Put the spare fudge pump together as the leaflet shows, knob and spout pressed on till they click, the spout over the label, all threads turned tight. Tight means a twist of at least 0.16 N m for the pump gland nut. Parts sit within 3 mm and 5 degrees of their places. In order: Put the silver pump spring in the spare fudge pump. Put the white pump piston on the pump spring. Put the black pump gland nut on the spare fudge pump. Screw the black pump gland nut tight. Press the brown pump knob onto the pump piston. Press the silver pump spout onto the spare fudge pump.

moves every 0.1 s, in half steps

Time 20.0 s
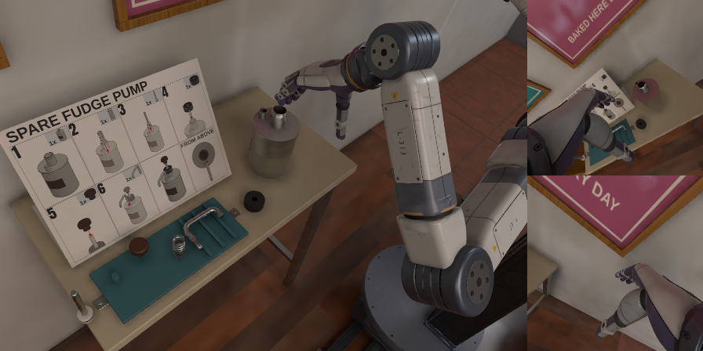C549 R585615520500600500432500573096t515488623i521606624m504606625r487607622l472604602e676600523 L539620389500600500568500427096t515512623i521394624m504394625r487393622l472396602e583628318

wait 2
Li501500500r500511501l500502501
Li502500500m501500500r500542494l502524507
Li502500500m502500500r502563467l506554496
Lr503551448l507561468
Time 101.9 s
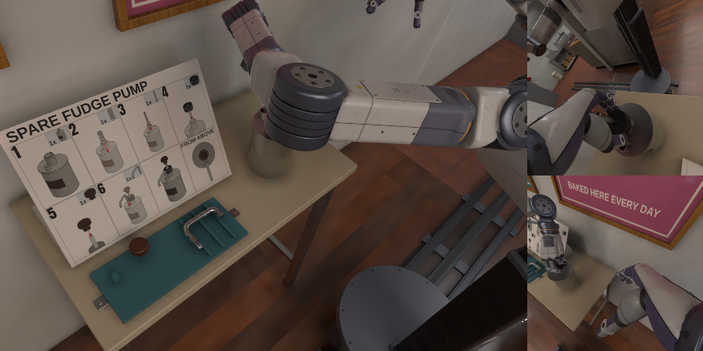C549 R592615478481589458417508555096t515488623i521606624m504606625r487607622l472604602e694610497 L530655431499600501401499515041t515483624i524426625m505427625r490458556l478458551e525591363

L498512499498586496500
L500512497498566499500
L500514497497550500500
L500516497498542499500
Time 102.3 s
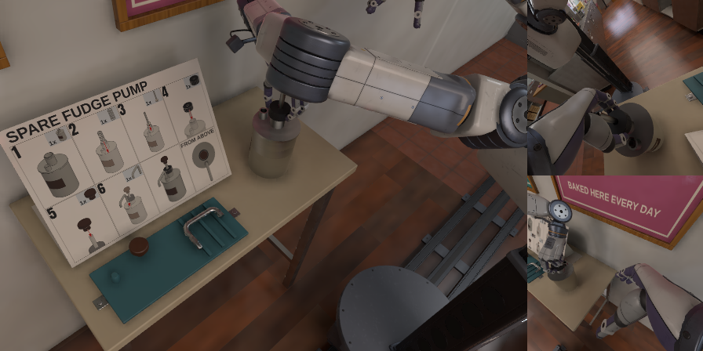C549 R592615478481589458417508555096t515488623i521606624m504606625r487607622l472604602e694610497 L530655432500600500420500560041t518483624i523426625m505428624r490458556l478458551e525583375

L498516496498536499500t498468491r499499500
L497518498498532499500
L497518498498526499500
L497518498498520499500t499468491i499516497
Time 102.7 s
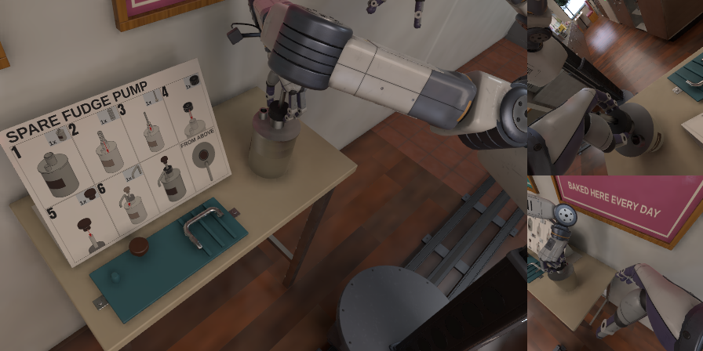C549 R592615478481589458417508555096t515488623i521606624m504606625r487607622l472604602e694611497 L530656431500600500435500576041t519483624i523426625m505428624r490457556l478458551e526582379

Le503492510
hold
hold
hold
hold
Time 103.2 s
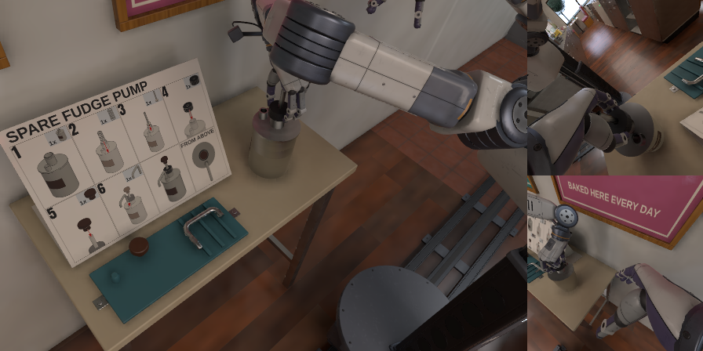C549 R592615478481589458417508555096t515488623i521606624m504606625r487607622l472604602e694611497 L530656432500600500438500578041t520483624i523426625m505428624r489457556l478458551e526580380

L495520496498504499500
L495520496498514499500
L495520496498522499500
L495520496498518499500
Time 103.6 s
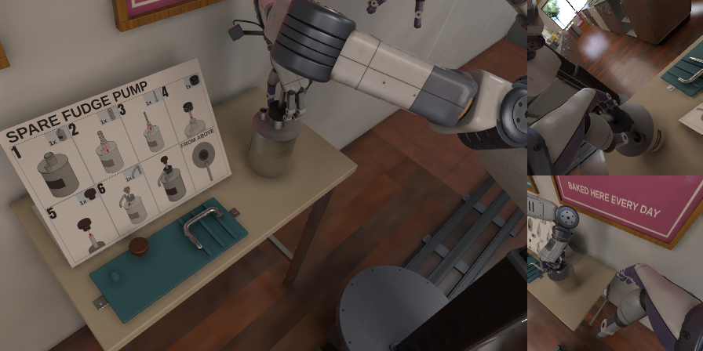C549 R592615478481589458417508555096t515488623i521606624m504606625r487607622l472604602e694611497 L530656432500600500444500583040t522482624i524426625m504428624r489457556l478458551e526580381

hold
hold
L495520496
L495522496498504499500
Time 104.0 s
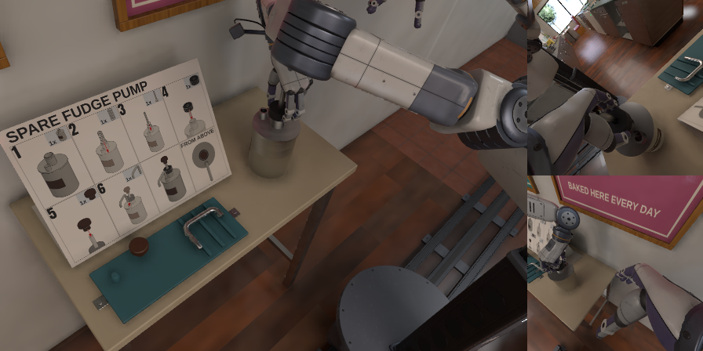C549 R592615478481589458417508555096t515488623i521606624m504606625r487607622l472604602e694611497 L530656432500600500446500584040t523482624i524426625m504428624r489457556l478458551e527579381

L495522496498514499500
L495522496498522499500
L494520495498520499500
L494520495
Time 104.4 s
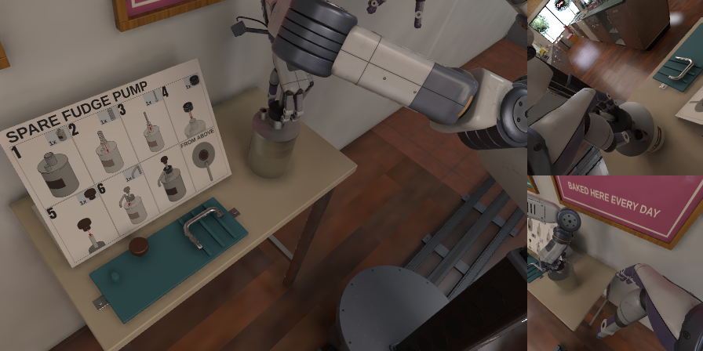C549 R592615478481588458417508555096t515488623i521606624m504606625r487607622l472604602e694611497 L530656432500600500455500589040t525482624i524426625m504429623r489457556l478458551e527579382

hold
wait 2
L494522495500504500500
L494522495500514500500
L494522495498522499500
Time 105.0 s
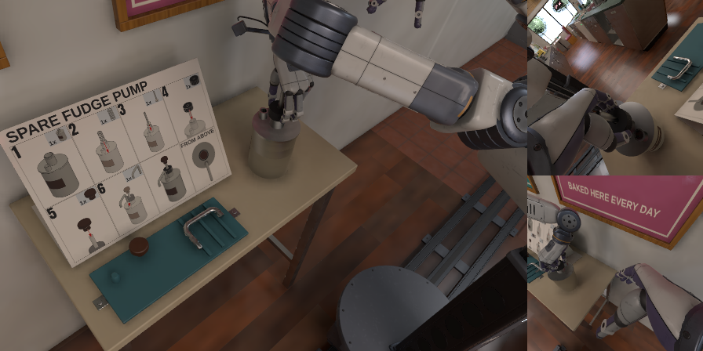C549 R592615478481588458417508555096t515488623i521606624m504606625r487607622l472604602e694611497 L530656431499600500458500591040t525482624i524426625m504429623r489457556l478458551e527579382

L494522498500520497500
L494522498
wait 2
L496520499
L498518499
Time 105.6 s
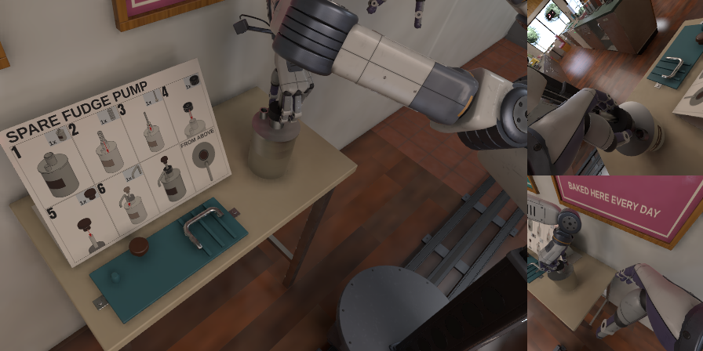C549 R592615478481589458417508555096t515488623i521606624m504606625r487607622l472604602e694611497 L530656431500600500465500594039t526482624i524425625m504429623r489457556l478458551e527578383

L498518499500510500500
L498518499498516499500
L498518499498520499500
L497518498498520499500
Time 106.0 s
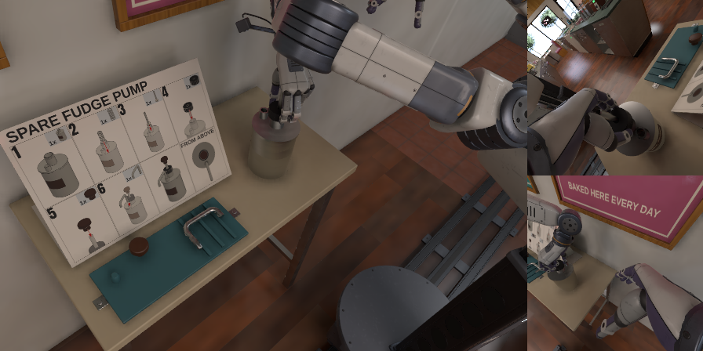C549 R592615478481589458417508555096t515488623i521606624m504606625r487607622l472604602e694611497 L531656431500600499472500596039t529481623i523425625m504430623r489457556l478458551e527578384

L496518499501514498500
L496518499
hold
hold
L496510499
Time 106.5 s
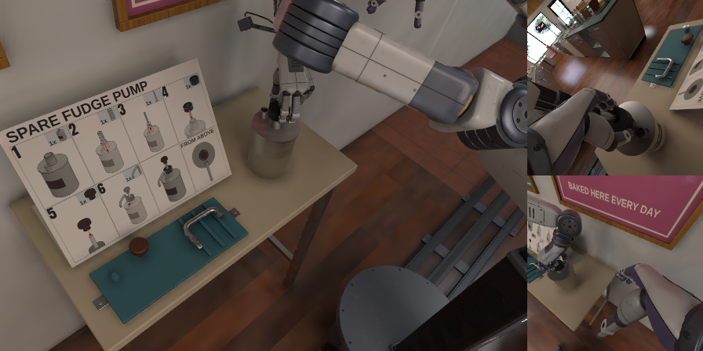C549 R592615478481589458417508555096t515488623i521606624m504606625r487607622l472604602e694611497 L531656431500600500476500597039t529481623i523425625m504430623r489457556l478458551e527578383

L496504499t493477495i499513498m501508498
L496504499t497492499i500504499m501503499
Lt501501500i500499500m500499500
Lt502503500i500497500m500498500
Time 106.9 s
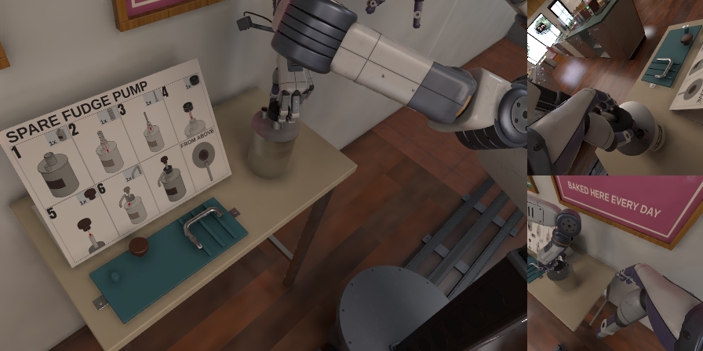C549 R592615478481589458417508555096t515488623i521606624m504606625r487607622l472604602e694611497 L531656431500600500477500597041t529482624i524424625m504429624r489457556l478458551e527578383

Lt501505500i500496500m500496500
Lt493508501i500492500m501490501r500501502l500501504
Lt489506501i500495500m502488501r500502506l500501503
Lt489503500m502492501r500501504l501502506
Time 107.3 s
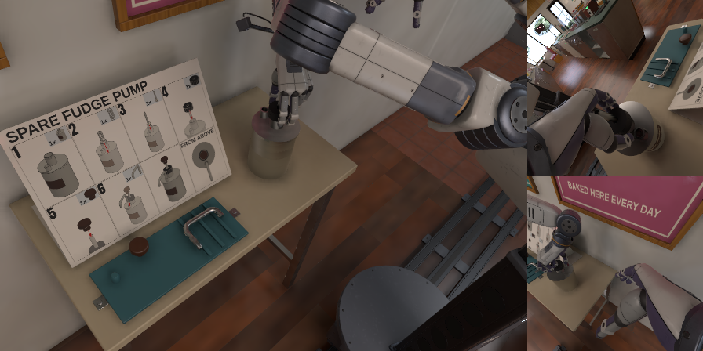C549 R592615478481589458417508555096t515488623i521606624m504606625r487607622l472604602e694611497 L530657431501600500477500597057t524490624i524417625m505419625r490458559l478459553e527578383

L501494498t493500500m502498501l501500503
L500468500t496499500r500500502l500499503
L496438499t497498500m501500500r500501505l501501504
L491416493500492500500t498499500i500501500m500501500r500500502l500500502
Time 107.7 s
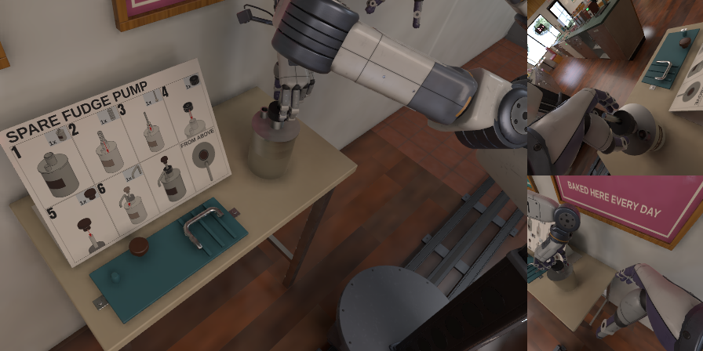C549 R592615478481589458417508555096t515488623i521606624m504606625r487607622l472604602e694611497 L530650431500600500478500597057t516489624i524417625m507417625r490459563l478460558e528576381

L484414482500480500500i500501500r500501503l501501502
L467438467500458500500t500495500i500502500m500503500r500500501e506484457
L453472450497434500500t500499500i500500499m500501500r500501502e504496447
L444500441497422500500t500495500i500503500m500502500r501500500l500500499e501510440
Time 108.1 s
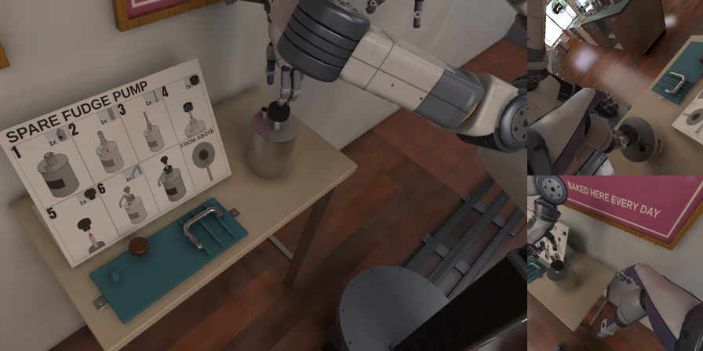C549 R592615478481588458417508555096t515488623i521606624m504606625r487607622l472604602e694610497 L524637425500600500451500587053t515486624i524418625m507419625r490460566l479461560e528574372

L443512440498420499500t500501500i500501500m500501500r500500501l501500500e502520436
L444522441500420500500l501500500e502526438
L448528444499420502500l500500501e504526442
L449534445499422502500e505528445
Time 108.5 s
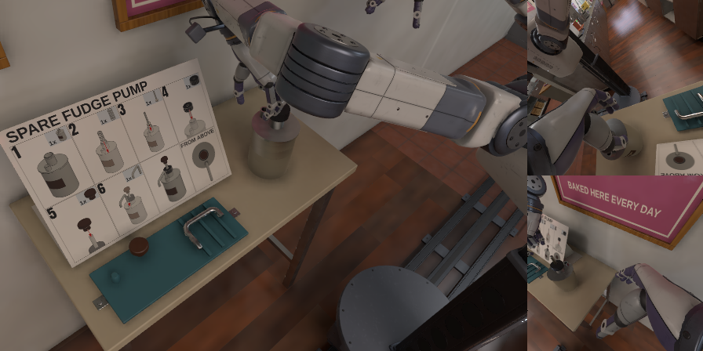C549 R592615478481589458417508555096t515488623i521606624m504606625r487607622l472604602e694611497 L512641413501600500411501546052t515487624i524419625m507420625r490460566l479461560e529579359

L451538446499422502500m500499500e508528445
L452542447500422500500e510516452
L452546447500420500500e515494461
L453546450499420502500e515482471
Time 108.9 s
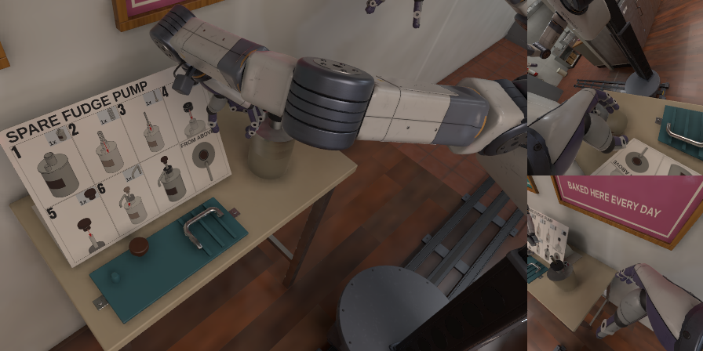C549 R592615478481589458417508555096t515488623i521606624m504606625r487607622l472604602e694611497 L502650402501600500400501491053t515487624i524419625m507419625r490460566l479461560e530582349

L454546449499420502500e515486471
L454548449499422502500e516500464
L454550449499422502500e516514457
L455552450500422500500e517524452
